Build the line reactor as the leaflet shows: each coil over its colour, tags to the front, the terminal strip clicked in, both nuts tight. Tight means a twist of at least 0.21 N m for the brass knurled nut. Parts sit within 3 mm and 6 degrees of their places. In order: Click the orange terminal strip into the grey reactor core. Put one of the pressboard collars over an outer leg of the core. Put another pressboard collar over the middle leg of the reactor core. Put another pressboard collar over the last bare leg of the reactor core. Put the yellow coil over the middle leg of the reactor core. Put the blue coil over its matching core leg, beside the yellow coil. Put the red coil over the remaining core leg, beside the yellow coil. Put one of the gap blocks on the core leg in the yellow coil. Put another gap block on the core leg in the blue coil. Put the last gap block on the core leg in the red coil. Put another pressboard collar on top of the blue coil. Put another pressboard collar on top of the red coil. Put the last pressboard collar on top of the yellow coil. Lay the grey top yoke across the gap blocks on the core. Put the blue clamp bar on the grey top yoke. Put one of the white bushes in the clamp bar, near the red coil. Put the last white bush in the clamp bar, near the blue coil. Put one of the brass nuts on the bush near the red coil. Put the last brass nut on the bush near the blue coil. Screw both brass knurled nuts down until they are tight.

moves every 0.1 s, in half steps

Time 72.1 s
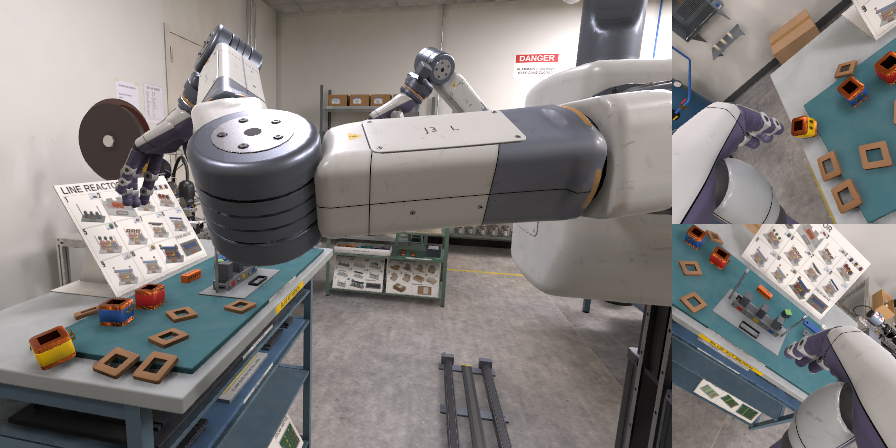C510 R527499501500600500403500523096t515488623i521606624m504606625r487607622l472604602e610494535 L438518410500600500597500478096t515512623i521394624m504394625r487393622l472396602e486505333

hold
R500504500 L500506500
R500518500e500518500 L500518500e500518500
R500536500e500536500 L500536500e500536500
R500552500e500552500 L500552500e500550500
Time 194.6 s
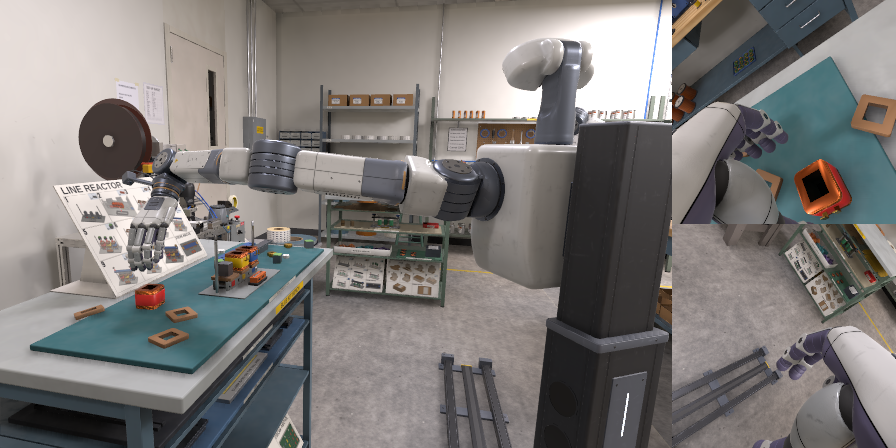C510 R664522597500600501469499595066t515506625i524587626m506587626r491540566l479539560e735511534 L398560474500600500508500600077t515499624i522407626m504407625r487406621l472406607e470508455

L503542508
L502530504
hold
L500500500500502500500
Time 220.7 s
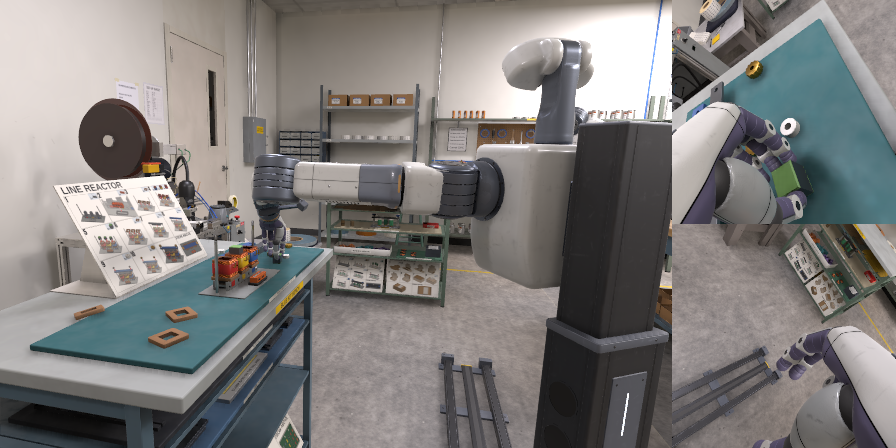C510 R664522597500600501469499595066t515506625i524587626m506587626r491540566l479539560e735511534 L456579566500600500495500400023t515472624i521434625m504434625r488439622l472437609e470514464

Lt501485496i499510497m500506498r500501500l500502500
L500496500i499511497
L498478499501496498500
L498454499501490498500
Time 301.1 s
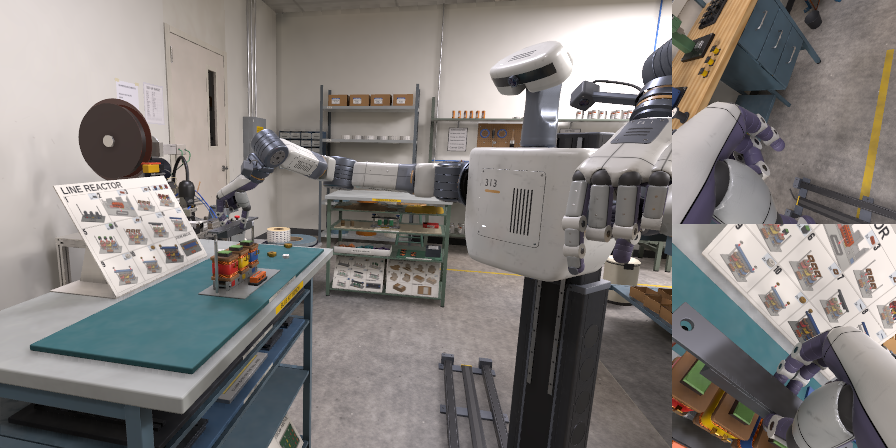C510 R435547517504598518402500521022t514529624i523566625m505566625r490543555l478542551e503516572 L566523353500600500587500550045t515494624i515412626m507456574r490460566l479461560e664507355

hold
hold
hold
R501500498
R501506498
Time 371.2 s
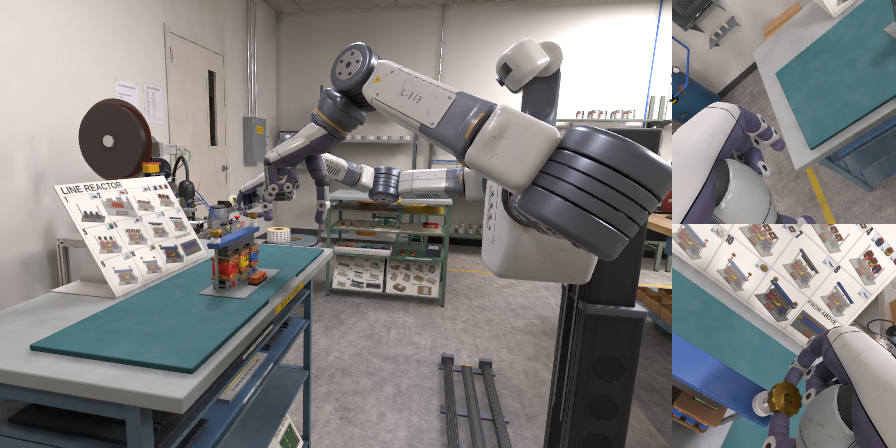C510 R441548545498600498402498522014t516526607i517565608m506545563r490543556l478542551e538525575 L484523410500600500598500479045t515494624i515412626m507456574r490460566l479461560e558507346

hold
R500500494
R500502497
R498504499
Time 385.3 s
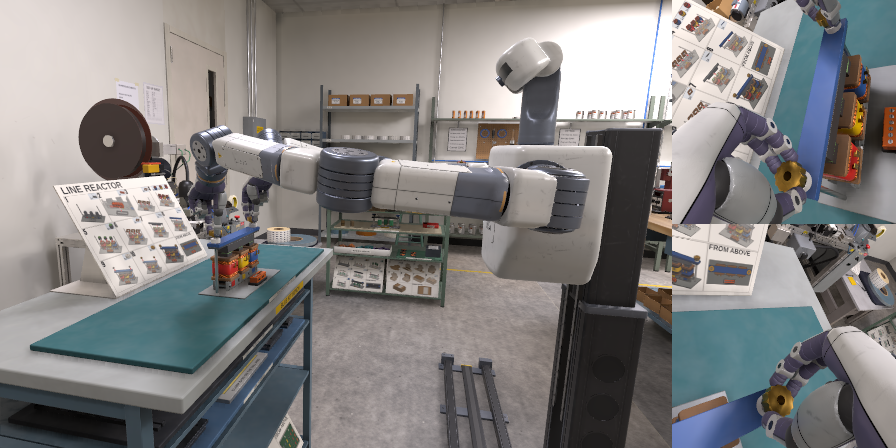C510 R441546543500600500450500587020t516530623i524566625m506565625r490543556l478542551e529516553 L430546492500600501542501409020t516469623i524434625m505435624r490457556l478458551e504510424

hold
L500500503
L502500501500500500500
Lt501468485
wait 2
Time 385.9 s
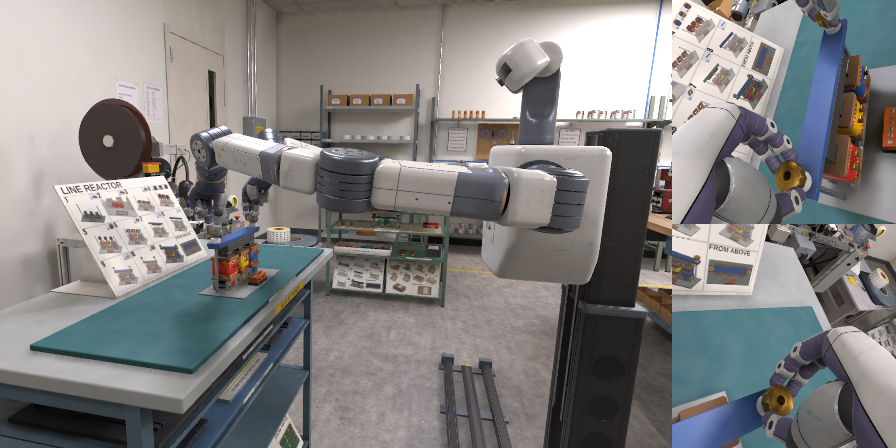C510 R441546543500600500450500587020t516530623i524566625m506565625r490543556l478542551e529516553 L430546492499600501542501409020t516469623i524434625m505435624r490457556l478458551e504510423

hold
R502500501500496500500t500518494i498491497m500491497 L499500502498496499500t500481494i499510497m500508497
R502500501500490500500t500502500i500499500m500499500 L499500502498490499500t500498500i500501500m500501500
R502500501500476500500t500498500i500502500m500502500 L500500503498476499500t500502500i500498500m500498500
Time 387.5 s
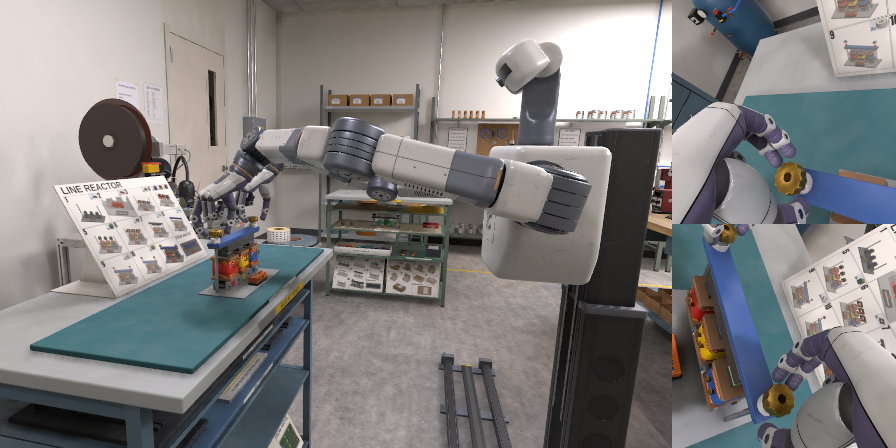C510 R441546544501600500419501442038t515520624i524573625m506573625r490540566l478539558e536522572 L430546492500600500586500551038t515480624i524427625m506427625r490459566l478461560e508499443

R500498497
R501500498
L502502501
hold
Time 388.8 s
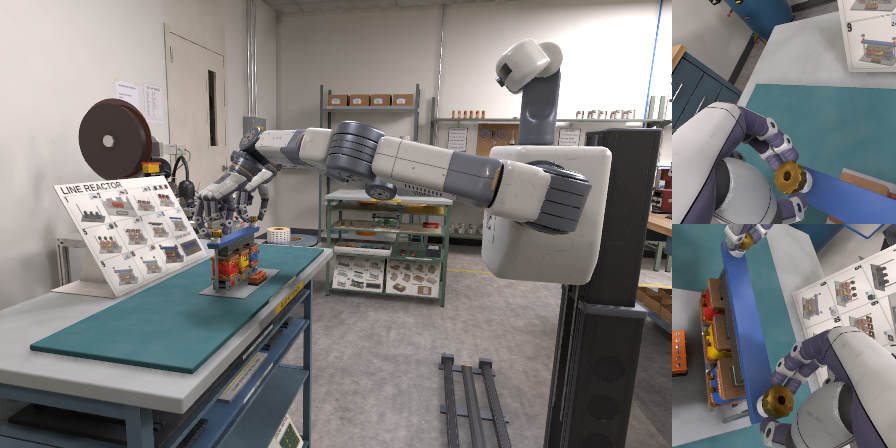C510 R441546544500600500423500436025t515527624i524567626m507567626r490540566l478539559e535521571 L430546492500600500582500557024t515473624i524434626m506433626r490459566l478461560e509499446

R503500500500516500500t500500499i499499499m500498498l501500500 L503498500501516498500t500501500
R502500501500548500500t502515495i498493498m499492496r500500498l501500498 L503500500500548500500t501487496i498508497m500508496r500500499l501500499
R502502501500582500500t504528489i498485495m499485493r500500497 L500500500500580500500t502474490i497516495m500515493r500500497l501500497e485488402
R500500500502604501500t504533486i498482494m499481492r500500497l501500497 L501500498500604500500t503466485i497520493m499519491
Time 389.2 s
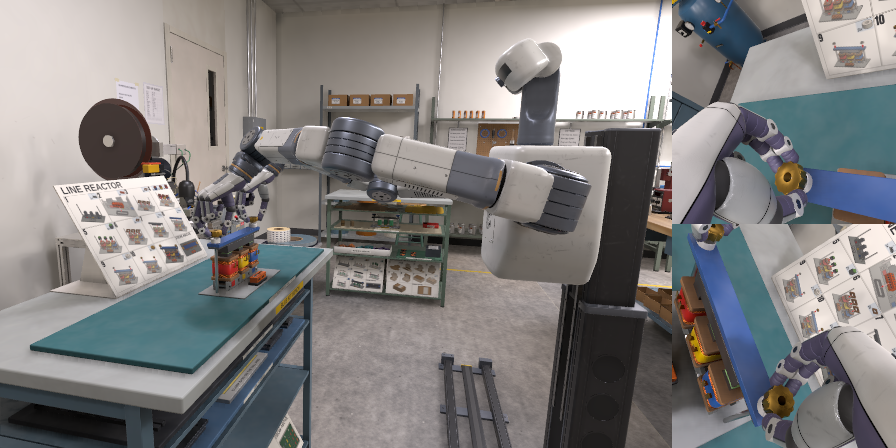C510 R441546544501600500408501460022t516529623i524566625m506566625r490540564l479540558e537523574 L430546492501600500595500532022t516471624i524435625m506435625r490459565l479461558e507498435

R501500498502612501500i497482493r500500497 L501498498501612498500t503465484m499519491r500500497l500500497
R500498500500610500500t504533485i496480493m499480491r500500497l500500498 L501498498501610498500r500500497e495524415
R500498500500606500500r500500497l500500498 L500498500503606500500t502468486m500518492r500500497l501500498
R500498500500604500500t503533485r500500497l500500498 L500498500502602501500t501470487i497518493r500500497l501499498
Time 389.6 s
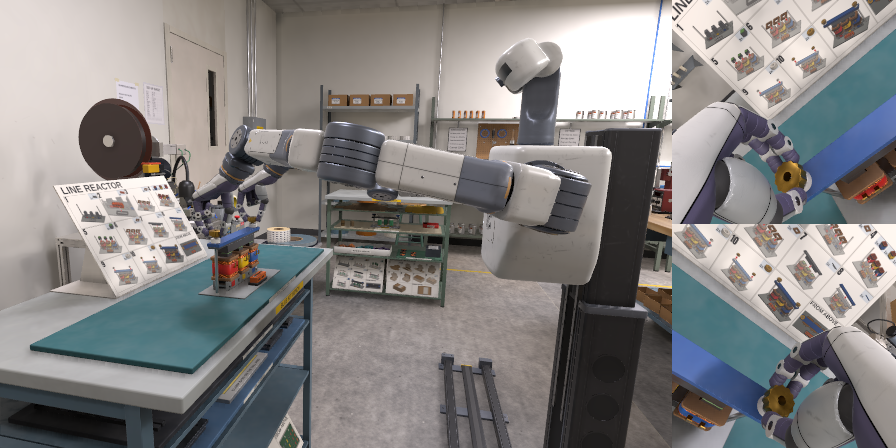C510 R441546544501600500405501530020t517530623i524565625m504564625r490540561l479540555e536522572 L430546492501600499593499462020t516470624i524435625m506434625r490460561l479461555e506501419

R500498500500602500500t501529488i498483494m501484493r500501497l500501498 L500500500502600501500t501472488i497517494m499517493l500499498
R500498500500594500500t499521493i498487496m502489496l500501498e466468417 L498500499500594500500t501474490i497515495m499515494r500499497l500500498
R500498500502578501500t499521493r500501498l500501498 L500500500500578500500t501474490i498514495l500500498
R500498500502556501500t499520493i498488497r500501498l500501498 L500500500500556500500t501475490m500514494l500499498
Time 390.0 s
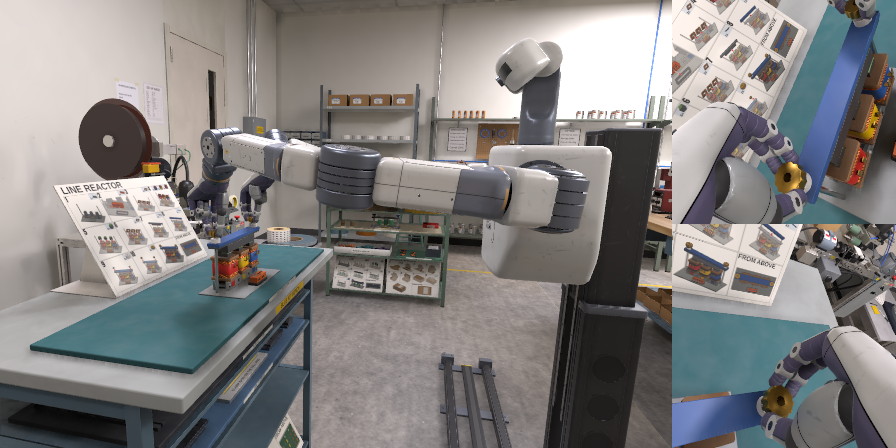C510 R441546544500600499443500582021t515529624i524565625m506565625r490541557l478541552e530516555 L430546492500600499551499414021t516471624i524436625m505435625r490459557l479460552e504510423

Rt500520493i498489497m500489496 L500500500502530501500t501475491m500513495r499499498
R503500500501510498500r499501499l500501499 Li497513496
Rr499501499
Rt502521493i498488496m499488495
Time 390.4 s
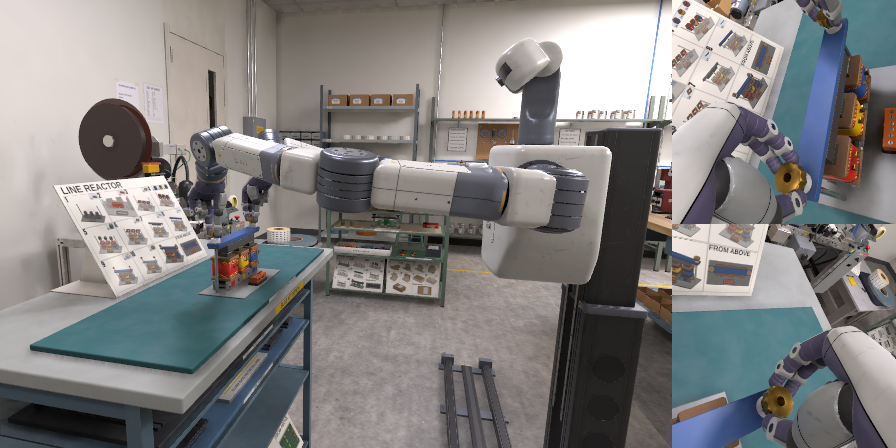C510 R441546544500600500450500587022t515529624i524565625m507565626r490542556l478542551e529516553 L430546492500600500543500410021t516472624i524436625m505435625r490458556l478459551e504510424

R500500500500500500500t502524491i497486495m499487494r500501500
Ri497487496
hold
Lt500474490r500499500l500499500
R500500500500500500500
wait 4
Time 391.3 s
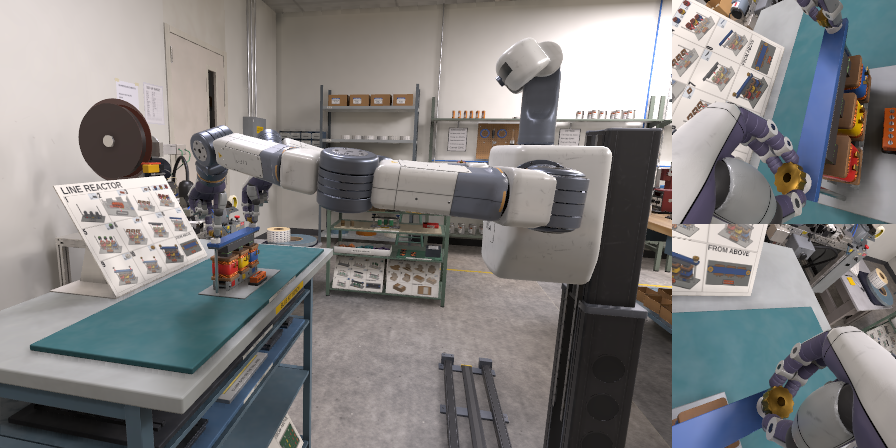C510 R441546544500600500451500587021t515528624i524565625m506565625r490543556l478542551e529516552 L430546492500600500543500410021t515471624i524436625m505435625r490457556l478458551e504510424

R502500501500496500500t501513497i499493498m500494498 L500498500498498499500t500487496i499507498m500507497
R503498500498490499500t500499500i500499500m500499500 L500498500498492499500t501500500i500501500m500501500
R503498500498476499500t500498500i500502500m500502500 L500498500500476500500t500502500i500498500m500498500
R501500498498458499500t499496500i500504500m500504500 L500500500500458500500t500503500i500496500m500496500
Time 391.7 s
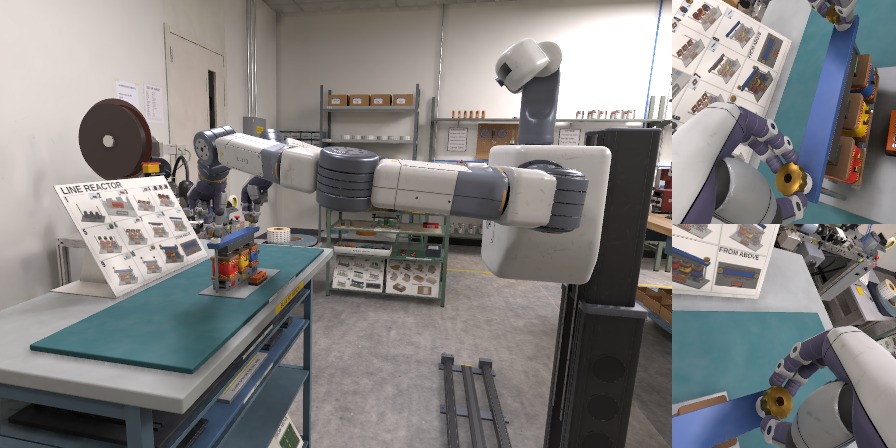C510 R441546544501600500442501581026t515526624i524567626m506566626r490543556l478542551e530516555 L430546492500600500552499415026t515474624i524434626m505433626r490457556l478458551e505510423

R501500498500434500500t499493500i499507500m500508500r500499502l500499501 L501500498500434500500t500507500i500491500m500492500r500501502l500501501
R502500501500414500500i499507499m500508499r500500504l501497503 L503500500500414500500t500506500i500492500m501493500r500501504l501502505
R502500504499402502500t500497500i500504499r500499504l500499504 L503498503500402500500i500496500m501496500l500501503e508454491
R502502504497398500500i500501500m500501500r500497504l500499503 L502498504500398500500r500501506l501501505
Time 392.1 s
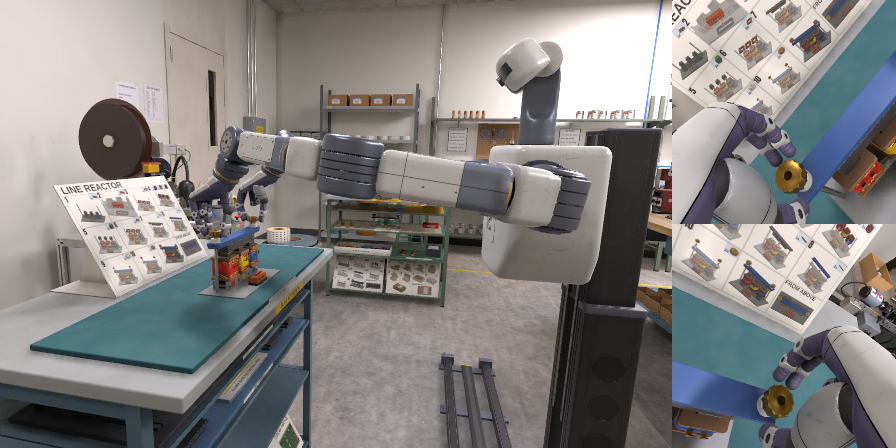C510 R441546544501600500408501538039t515520624i523574625m506575625r490542560l478540554e534521569 L430546492501600500589499455039t515480624i524426626m506426626r490458560l478459555e505505418

R502500501497396500500i500499501r500498504l501499505e526512552 L502498504500398500500i500501500l501501504
R500500500498394499500r500498503 L500500503502396501500m500501500r500501505
R499498502499394502500m500499500r500500502l501500504 L499502502500394500500r500500502
R499500502499398502500r500500502l500500502 L499500502500396500500r500500501l500500501
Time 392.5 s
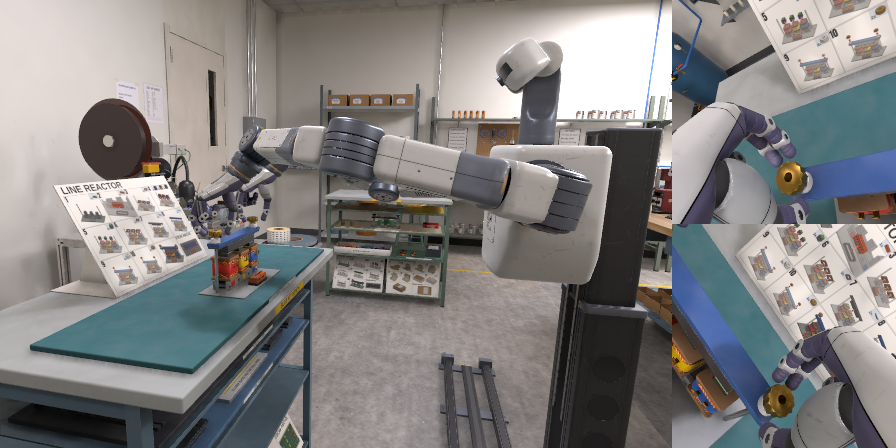C510 R442546544501600501404501471038t515520624i523573626m506574625r490540564l479539559e538523576 L430546492500600501598500521038t515480624i524427626m506427626r490460565l479461559e506499429

R499500502499414502500 L502500501498412499500e515500604
R500500500497434500500r500501502 L503502503500432500500
R500500500499460502500 L503500500500460500500
hold
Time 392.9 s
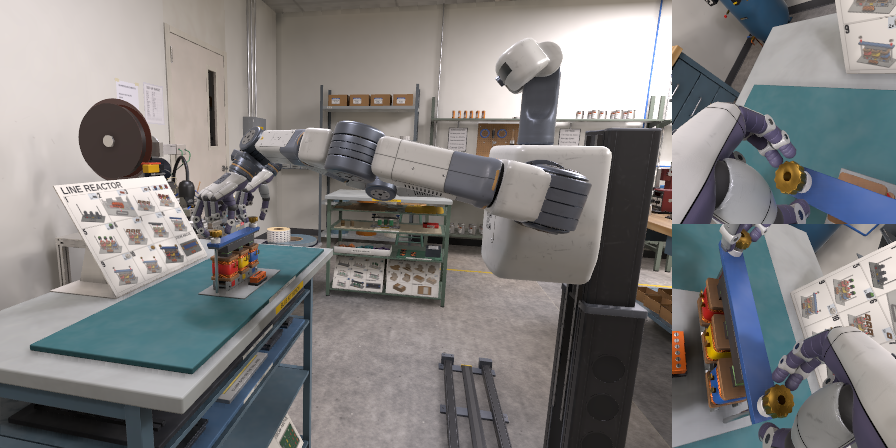C510 R441546544500600500423500436038t515520624i523573626m506573625r490540566l479539560e536521571 L430546493500600501582500557038t515480624i524427626m506427626r490460566l479461559e508499445

hold
hold
hold
R500500500501500498500t500510501i500488500m500489500 L499502502498500499500t500490501i500511500m500511500
R500500500500502497500t500511501m500488500 L500502500498502499500t500489501i500512500m500512500
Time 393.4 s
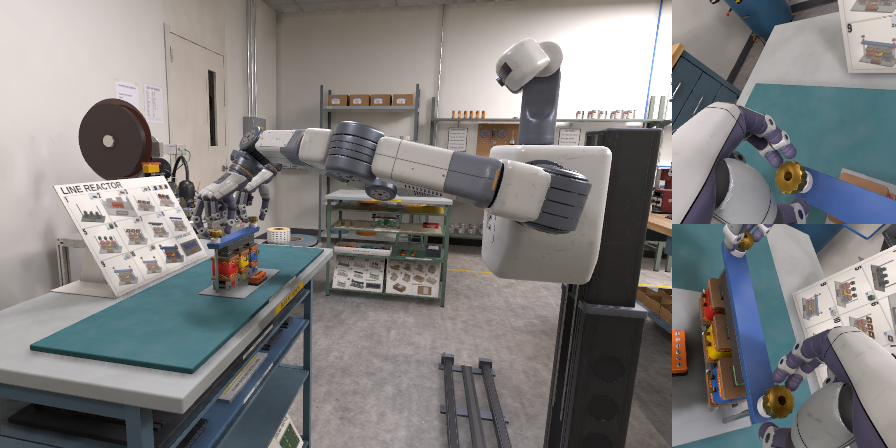C510 R441546544500600500423500436033t515522624i523570626m507571625r490541566l479539560e535521571 L430546492500600500582500558033t515478624i524430626m506430626r490460566l479461559e509500446

R500500500500506497500t500510500i500493499m500495500 L502502501498506499500t500490500i500506499m500506499
R502500501500516500500t500501499i500496499m500498499 L502502501498516499500t500499499i499503499m500503499
R502500501500548500500t502515495i499490497m499492496r500500498l500500499 L502502501498548499500t501485495i498509497m500508496r500500499l500500499
R502500501500582500500t503526490i498484495m499486494r500500497l501500497 L502500501500582500500t502474491i498516496m499515494r500500497l500500497e484486400
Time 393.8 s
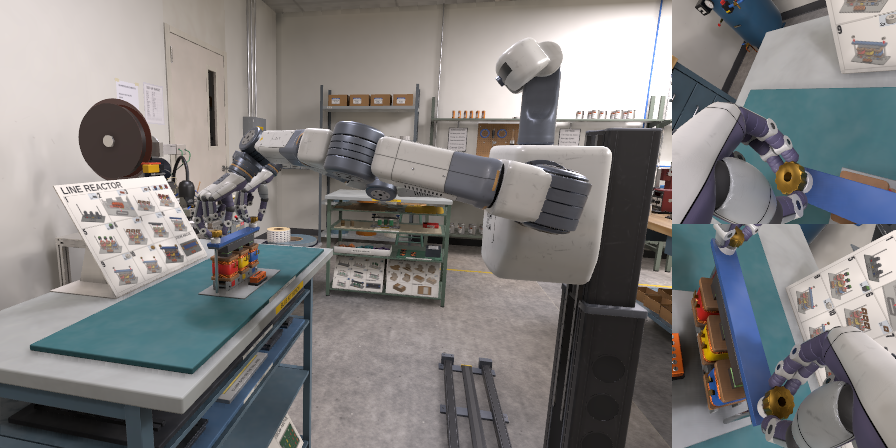C510 R441546544501600500416501446023t515528624i524565626m506567626r490541566l479539559e536522572 L430546492501600499588500547023t515472624i524434626m506435626r490460565l478461559e508499442

R502500501500604500500t504532487i497481493m499482492r500500497 L503500500501604498500t504464485i497521493m499519492l501500497
R500500500502612501500r500500497l501501497 L503500500501612498500r500500497
R502500501500610500500r500500497e489484482 L502500501501610498500t504466486r500500497l501499498
R502498501500608500500t504529489i497483494m499483493r500500497l500500498 L502500501503606500500t502470487i498519493m500515493l501499498
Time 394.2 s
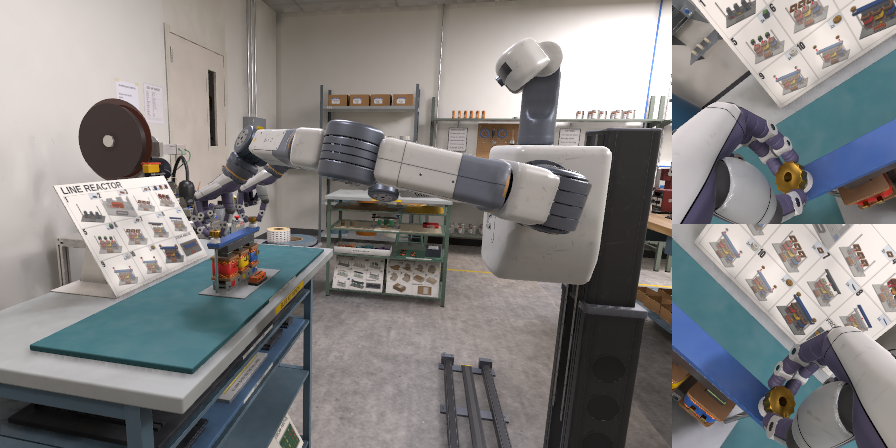C510 R441546543501600500401501513020t515530624i525564626m506566625r490540562l479540556e537523574 L430546492501600498598499479020t516471624i523434626m505437625r490460561l479460556e506500422

R500498503500606500500t504528489r500500497l500500498 L502500501503604500500t502472489i498517494m500514494r500500497l500500498
R502500501501604498500t503526490i497484495m499484494l500500498 L502500501500602500500t502475491i498516495m500512495l500500498
R502498501501594498500t503525491i497485495m500486494r500501497l500501498 L500500500500594500500t501477492i498515495r500499497l500500498
R502498501501578498500t501519494i497488496m500489496l500501498 L502500501500578500500t501478493i498514496m501511496l500499498
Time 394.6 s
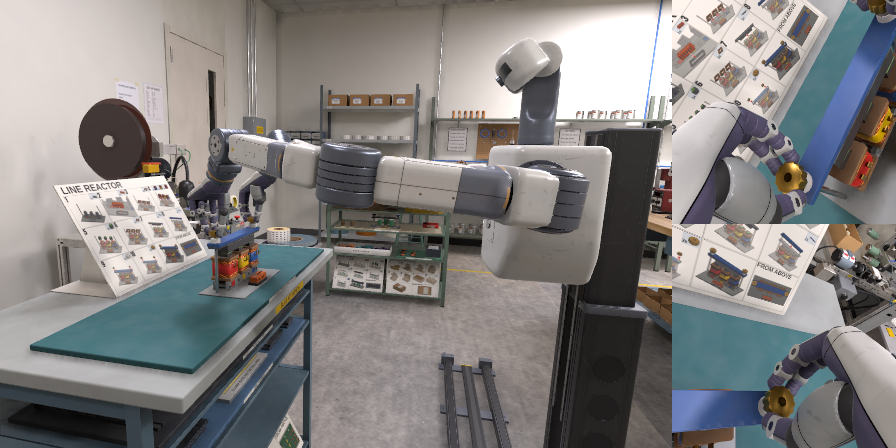C510 R441546543501600499430501572021t515529624i525564626m506566625r490541559l479540553e532518561 L430546492500600499564499423021t515471624i524435626m505437625r490459558l479460553e505508420

R504498501500556500500t501518494i497489496r500501498l500501498 L502500501503556500500t501478493m501510496e498510536
Rt501517495i497490497m499490497 L502500501500528500500t501479493i497513496r500499499l500499499
Rt501518494m499490496r499501499l500501499 L503500500500510500500t501479493i498512496m500509496
R504498501500500500500t502522493i498486496m499488495 Lr500499499
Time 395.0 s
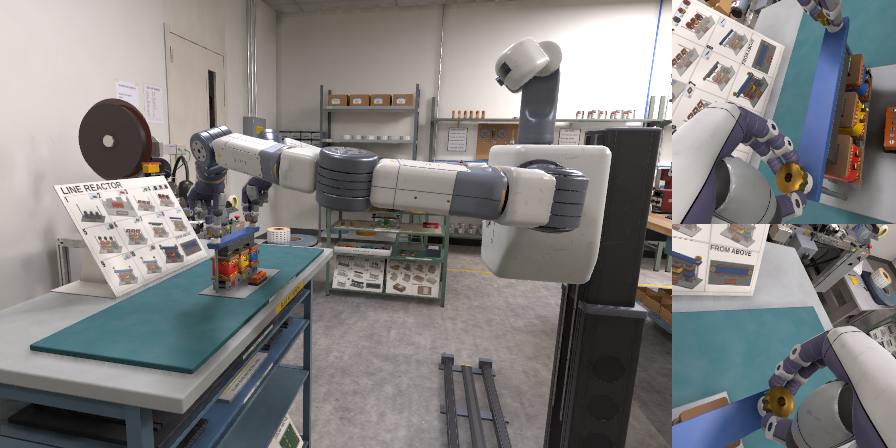C510 R441546543500600499450501587022t516529624i524565626m506566626r490542557l478541551e529516553 L430546492500600500543500410021t515472624i524435626m506437625r490458557l478459551e504509424

Rt501525491i498484495m499486494r500501499 Lt501478493r499499499
Rt501526490r500501499 L503500500t502477492i497513496m499510496
R503498500500500500500t501526491 Lm499511496
hold
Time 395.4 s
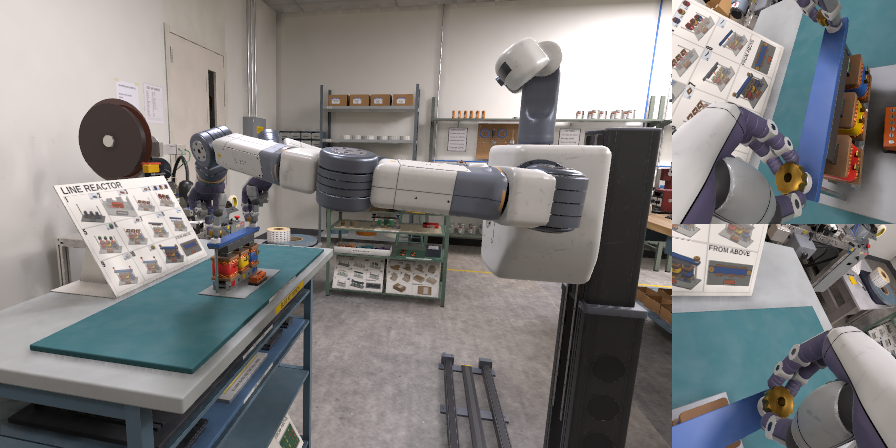C510 R441546543500600499451500587021t516529624i525564626m506565625r490543556l478542551e529516553 L430546492500600500543500410021t514472624i524435626m506436625r490457556l478458551e504510424

hold
hold
R503498500498496499500t500523492i497486495m500488495 L502500501500498500500t502479493i498512496m500510496
R503498500498490499500t500511497i499494498m500494498 L502500501500492500500t501490498i499506499m500504499
R504500501498474499500t500499500i500501500m500501500 L503500500500476500500t500501500i500499500m500499500
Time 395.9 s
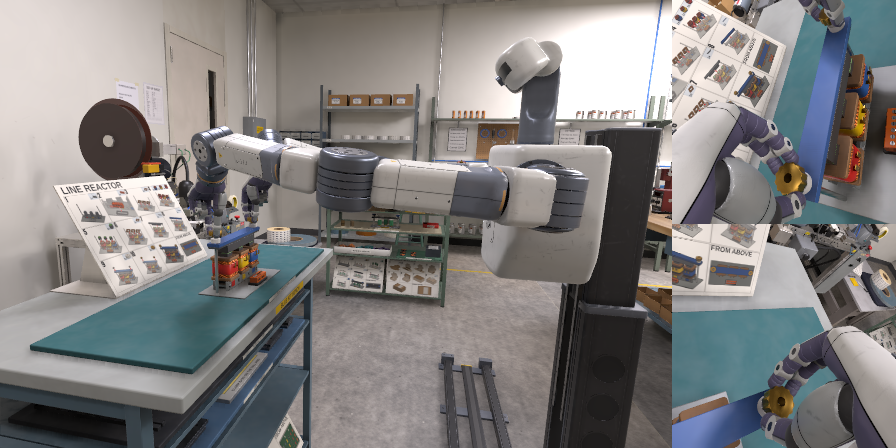C510 R441546543500600499448501586022t516528624i525565626m506566626r490543556l478542551e529516553 L430546492500600500546500411022t514473624i524435626m506436626r490457556l478458551e504510424

R503500500500456500500t500497500i500502500m500503500 L503500500497458500500t500502500i500497500m500497500
R502500501500432500500t499496500i500504500m500504500 L502500501497434500500t501504500i500495500m500496500
R502500501498412499500t498492500i499509499m500508500r500499502l500499501 L502498501500414500500t501508500i500492500m500492500r500502502l500501502
R502500501498400499500t499494500i499508499m500505500r500498506l501498505 L502498501502402501500t501506500i500494500m500492499r500502506l500501503e505450497
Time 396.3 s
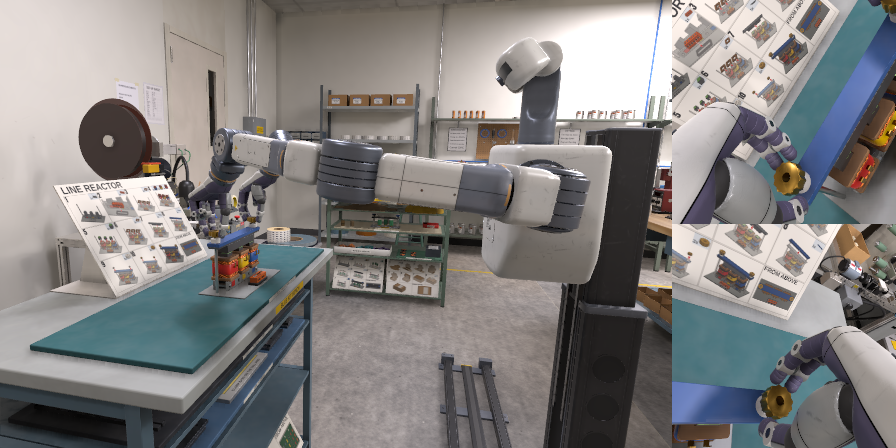C510 R441546544501600500416501554036t516522624i524572626m506573626r490542557l478541552e533520565 L430546492500600499580499440036t514479624i524428626m506428626r490459557l478459552e505506418

R503500500497394500500i499504500r500500505l500499504 L502498501502396501500t500503500m501496500r500500505l501503504
R501500498497394500500r500499503l500499503e528512554 L500498503500398500500r500500503l501501505
R502500501497394500500i500498500r500500502l500500502 L500498503500396500500t500499500i500501500r500500502
R499498502499394502500r500500502 L500498503500396500500r500500502l500499503
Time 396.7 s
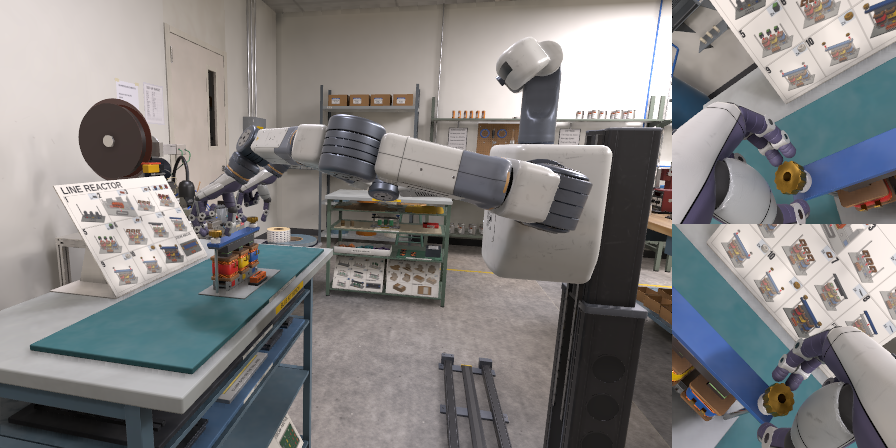C510 R442546544502600501401502489039t516520624i524574626m506574626r490541562l478540556e538523575 L430546492501600499600499504039t515480624i524427626m507426626r490459563l478461558e506498425

R499500502497396503500t500501500r500500503l501500502 L500500503500396500500r500500502l500500502
R498500499496412502500 L499500502500412500500r500500502
R498500499497434500500r500500502l500500502 L502502501500434500500r500500502
R498498499499462502500r500500502 L503502500498460499500
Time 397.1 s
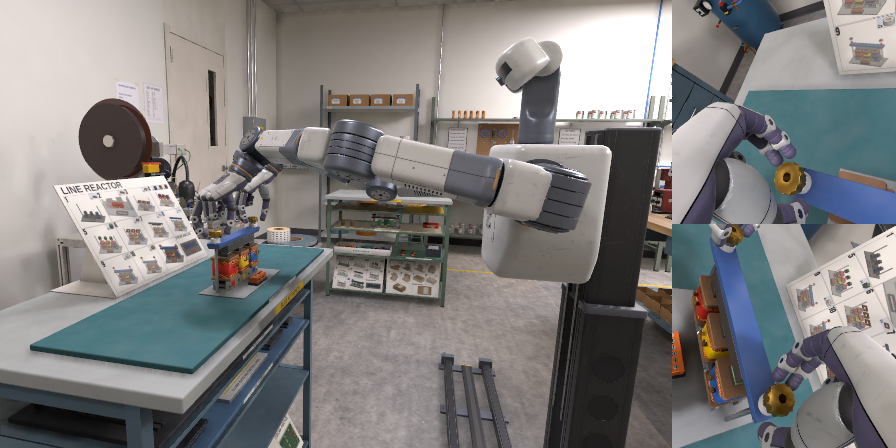C510 R441546544501600500421501439038t516521624i524573625m506574626r490541565l478540558e536522572 L430546493500600500584500554038t515480624i524427626m507426626r490459565l478461559e508499443

Rr500499501 Lr500501501
R501500498500496500500r500499501l501499501
hold
R500500500
hold
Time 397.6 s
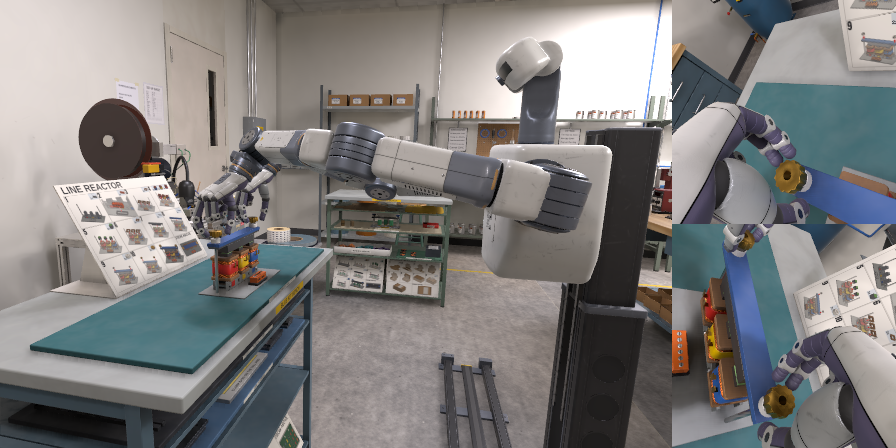C510 R441546544501600500423501436038t516521624i524573625m506574626r490540566l479539560e535521570 L430546493501600499582500558038t515480624i524427626m507426626r490460566l478461559e509500447

hold
Rt499504500i500495500m500495500 L500500500502500501500t500495500i500506500m500506500
R500498500500502503500i500496500m500496500 L500498500502502501500t500496500i500504500m500504500
R500500500500506503500t500511498i499495499m500495498r500500499l500500499 L498498499502506501500t501489498i500506499m500506498r500500499l501500499
R500500500502516501500t500504500i500495500m500495500r500501500l500501500 L500498500500516500500t502477493i499512496m499511495r500500497l501500498e497488479
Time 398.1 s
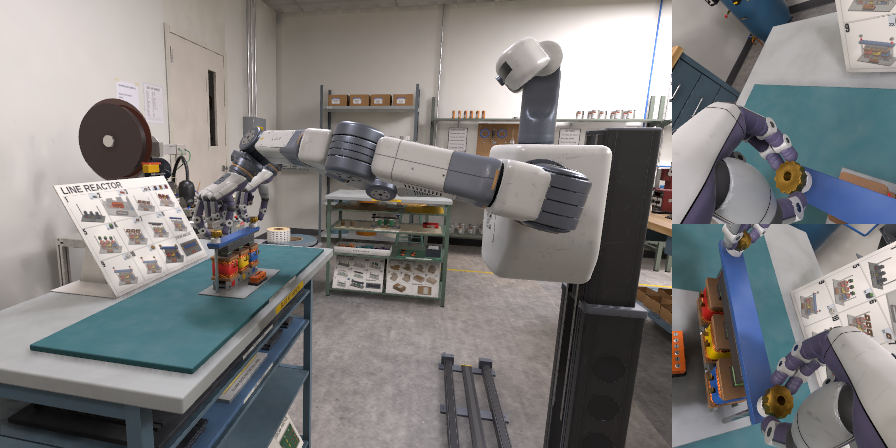C510 R441546544500600500421500438026t515528624i524568625m506569625r490540566l479539559e536521571 L430546493500600500583500556024t515472623i524432625m506432625r490460565l479461559e508500445

R500500500500548500500t500502500r500501500l500500501 L500500500500548500500t504466486i498519494m499517493l501500497
R500500500500582500500t501504499i500499499m500498499l500500501 L498498499500582500500t503472489i498516495m499514495r500500497
R500502500500604500500t502520494i498493497m500492496r500500497l500500498 L500498497503606500500t503470488i497516495m500515494r500500497l501500498
R498502499500610500500t504531487i497485495m500485493l501500497e500492503 L500500497501612498500t504467485i497517494m500516493l501499498e491510396
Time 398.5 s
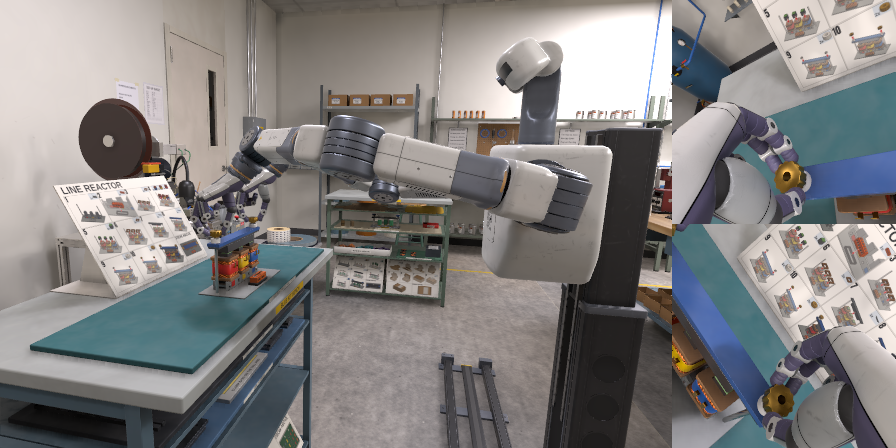C510 R441546544500600500401501486022t515530623i524567625m506567625r490541564l479539559e538524576 L430546492501600500600499506020t516470623i524434625m506434624r490460561l479461555e506498430

R498500499500610500500t504532486i497482495m499483493r500500497 L498500499501610498500t504465484i497519493m500517493r500500497l500500498
R498498499500608500500t504533485i498481494m499483493r500500497l501500497 L498500499500606500500l500500498
R497498500500604500500r500500497 L497500500502602501500r500499497l500500498
R497498500500600500500r500500497l500500498 L497500500502600501500
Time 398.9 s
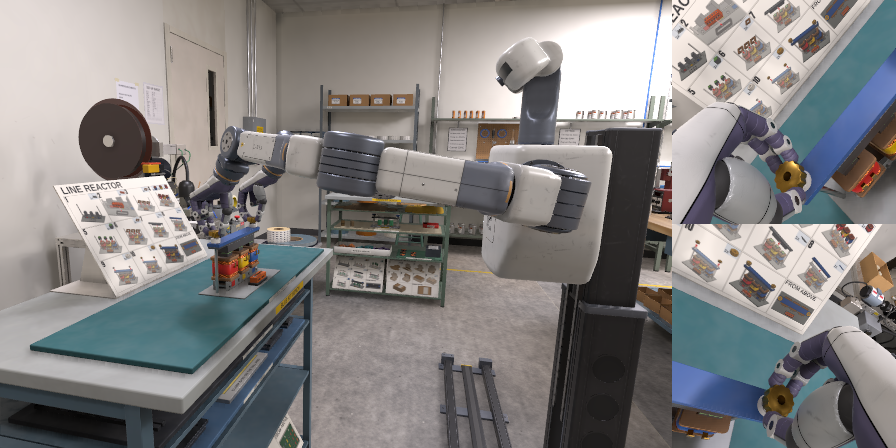C510 R441546543500600500415501553020t515531623i525565625m505565624r490541561l479539555e535521569 L430546492501600499580499441020t516470623i524435625m506435624r490460558l479460553e505504418

R499498502502592501500r500500497l500500498 L497500500503592500500
R499498502503578500500 L499500502502578501500t502466484r500499499l500499499
R499498502501558498500t504533485i496484494r500501497l500501498 L499500502502558501500
R500498503501530498500t504532486m500485494l500501498 L499500502500532500500
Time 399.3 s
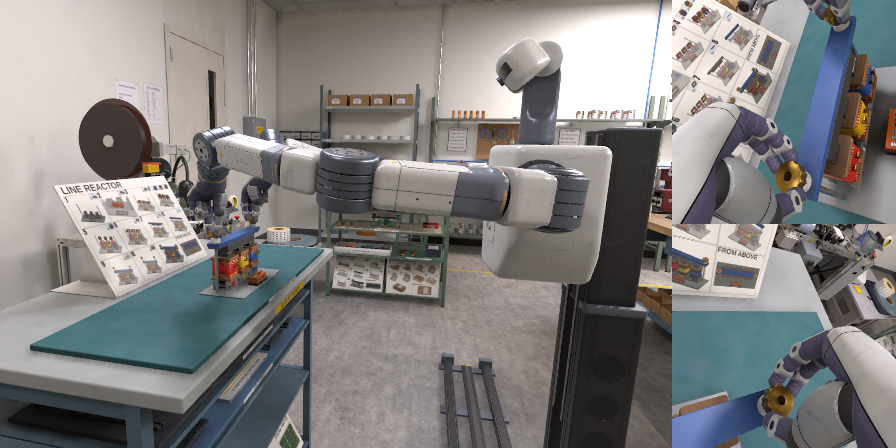C510 R441546543500600500448500586020t515531623i524565625m505566624r491541558l479540553e530517555 L430546492500600500545500411020t516470623i524435625m506435624r490459557l478459552e504510423

R500498503500512500500 Lt502466485i497519494r500499499l500499499
Rt504531487m500486494r499501499l500501499 L500500503
Ri497484495 Lt501467485m500515494r500499499
Rt503526490i498487496m500488495 Lt501472489i498515495m500513495
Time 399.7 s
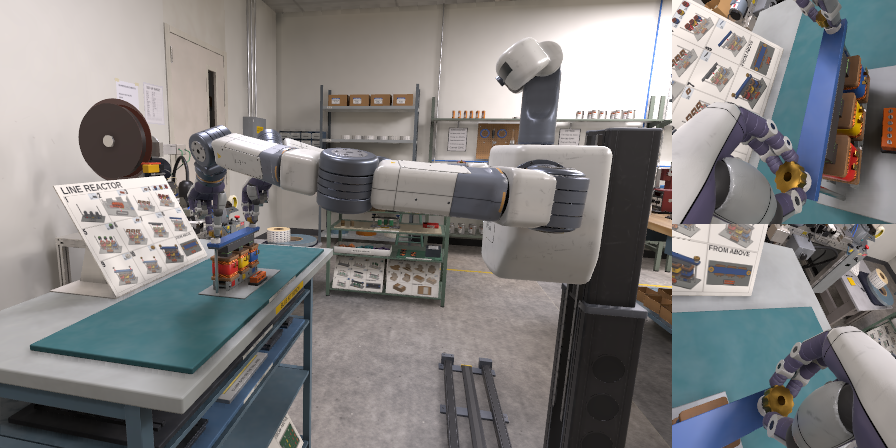C510 R441546543500600500451500587020t515530623i524566625m505565625r490542556l478541551e529517552 L430546492501600500542500409020t516470624i523435625m506435624r490458556l478458551e504510425

R500500503500496500500t501511497i499494499m500495499 L499500502499496502500t500488496i499506498m500506498
R500500503500492500500t500499500i500501500m500501500r501499500l500499500 L499500502499492502500t500501500i500499500m500499500
R500500503498480499500t500498500i500503500m500503500e507500528 L499500502500480500500t500502500i500497500m500497500e502488480
R502500501498462499500t500496500i500504500m500505500 L500500500498462499500t500503500i500495500m500495500
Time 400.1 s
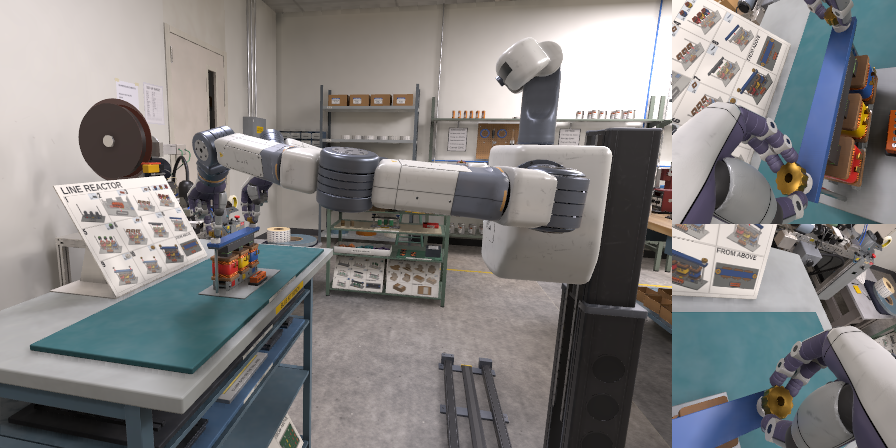C510 R441546544500600500444500583026t516527624i524568625m505568625r491541556l478540551e530517555 L430546492500600500550500413026t516474624i524432625m506433625r490458556l478458551e504510423

R502500501498438499500t499492500i500507500m501508500r500499502l501500502 L502500501498440499500t500507500i500492500m500493500r500501504l500501503
R502502501498418499500t499492500i500504500m501505500r499499506l501499505 L503500503500420500500t500508500i500494500m500495500
R502502501498406499500t500495500m501502500r499499505l500499504 L503500503500408500500t500505500i500498500r500503504l501502506
R503500500500400500500t500499500 L502500501500400500500t499501500r500501505l501501503
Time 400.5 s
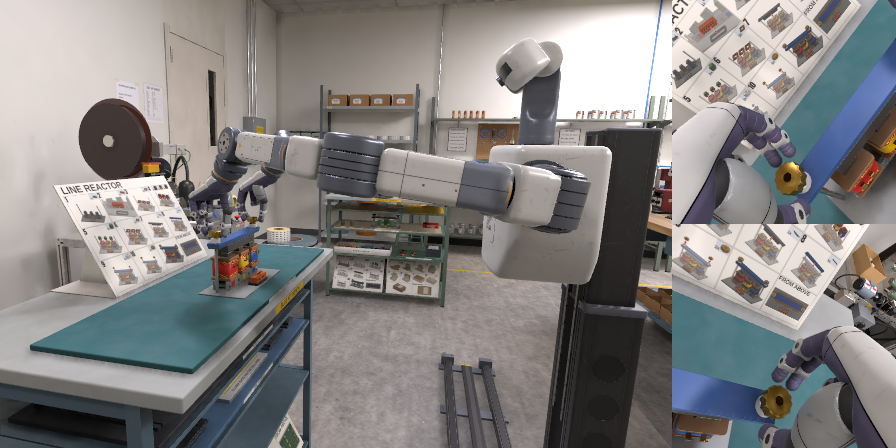C510 R441546544501600500410501543039t515519624i524573625m506574625r490540562l478539556e534520568 L430546492501600500587499450039t516480624i524426625m506427625r490460561l478460556e505504418

R501500498499396502500r500500502l500500502e531516559 L502500501500396500500l500500503e507454541
R502500501497394500500r500500502 L500500503500396500500m501500501r500499503l500500502
R500502503497396500500r500500502l501500502 L499498502500396500500r500500502
R499500502497396500500i500501500r500500502l501500502 L499500502500396500500r500500502
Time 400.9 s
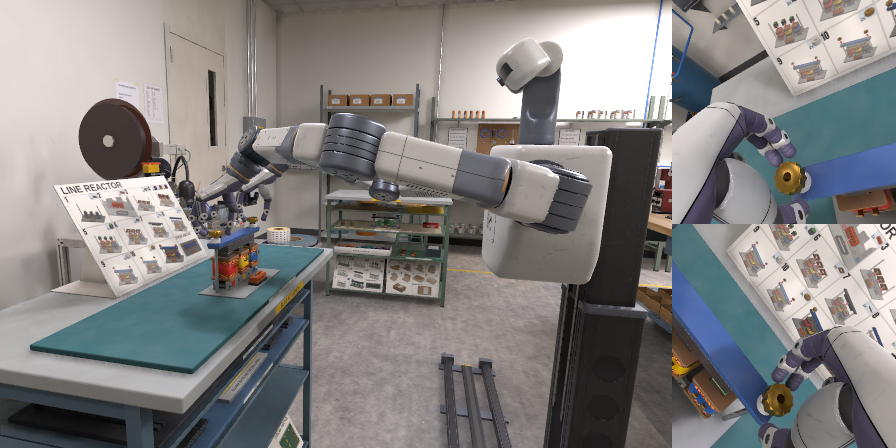C510 R442546544501600501403501476038t515520624i524573625m506573625r490540564l479539558e538523576 L430546492500600501599499516038t515480624i524427625m507427626r490460565l478460558e506498428

R497500500499408502500r500500502 L500500500499406502500l500500501
R498498499499424502500l500500501 L502502501497424500500e517508595
R501500498499452502500l500500501 L503500500498452499500
Ll501501501
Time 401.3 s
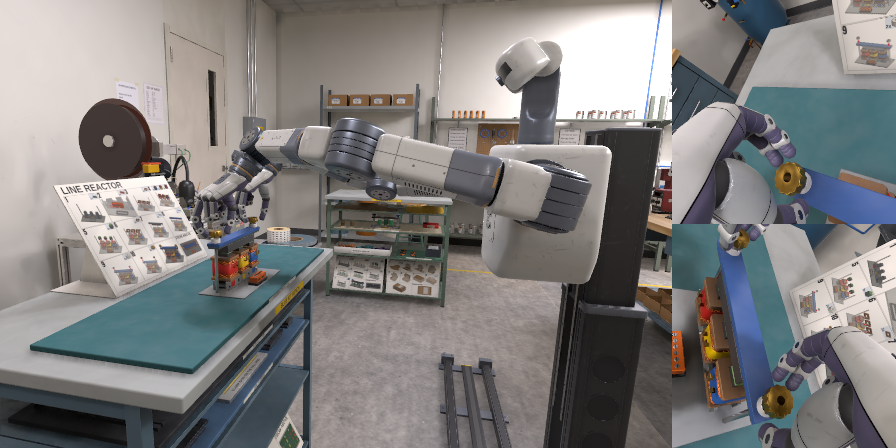C510 R441546544500600500422500437039t515520624i524574625m506573625r490540566l479539559e536521572 L430546493500600501583500556038t515480624i524427625m507427626r490460566l478460559e508498444

R501500498500494500500
L500502500
hold
hold
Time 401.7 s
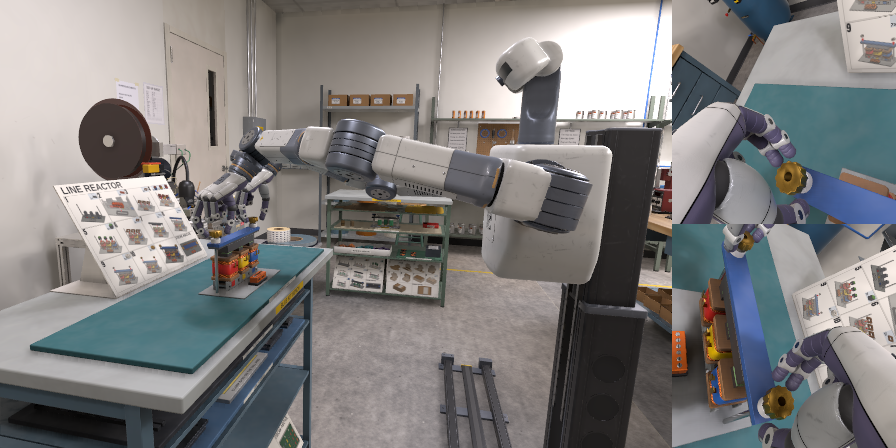C510 R441546544500600500423500436039t515520624i524574625m506573625r490540566l479539560e535521571 L430546492500600501582500557038t515480624i524427625m507427626r490460566l479461560e509499446

hold
hold
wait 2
Rt500507500i500493500m500493500 Lt500494501i500507500m500508500
R500500500498502499500t500511500i500488500m500488500 Lt500489501i500512500m500512500
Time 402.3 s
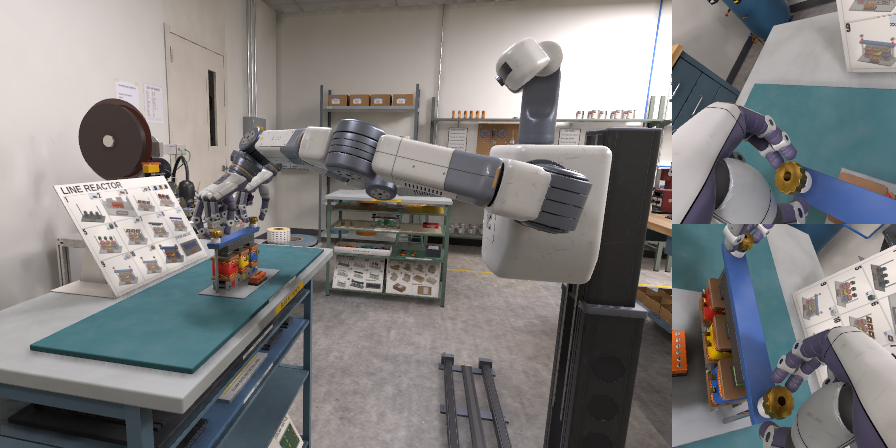C510 R441546544500600500423500436031t515524624i524570625m506569625r490540566l479539560e536521571 L430546493500600501582500557031t515477624i524431625m507431626r490460566l479461560e509499446

R500500500498506499500t500511500 L501500498498504499500t500489500m500506499
R500500500500516500500t501505499i499498499m500498499r500501500l500500499 L503500500498516499500t500495500i499500500m500500499
R502502501501548498500t503519493i498493496m500493495r500501498l500500498 L503500500500548500500t501492498i499504499m499506498l500500499
R502502501501582498500t504532486i497487494m499486492r500500497l501500497 L501500498500580500500t502479493i498512496m499514495r500500497l500500498e486488397
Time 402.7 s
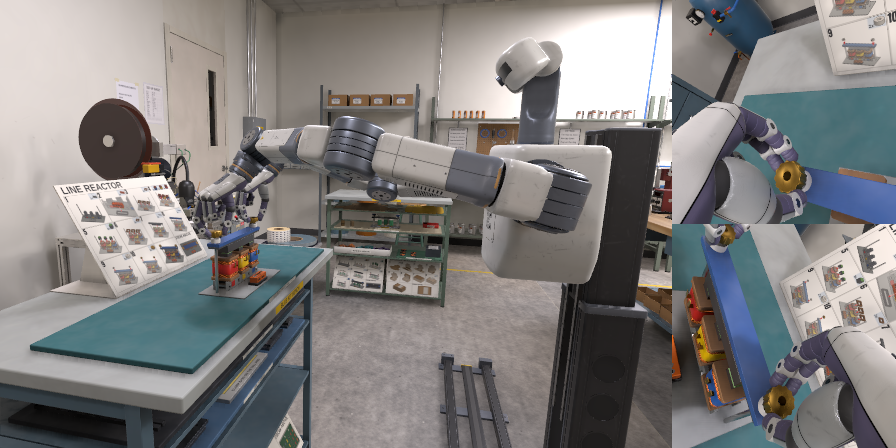C510 R441546544501600500412501453022t515530623i524566625m506567625r490540564l478539558e536522573 L430546492500600500592500540023t516471625i524433626m506433626r490460566l479461559e508498441

R500500500500604500500t504529488i498485495r500500497 L500500497500604500500t503469487i498520493m499520492l501500497
R498498499502610501500t503530487i497482494m500482493r500500497l501501497 L500500500500610500500t502469487r500500497e494504398
R498498499500610503500t503532486i497481494r500500497 L500500500502610501500i497518494m499517493r500500497l501500497
R498498499502608501500r500500497l500500498 L500498500503606500500t501472488i497516494
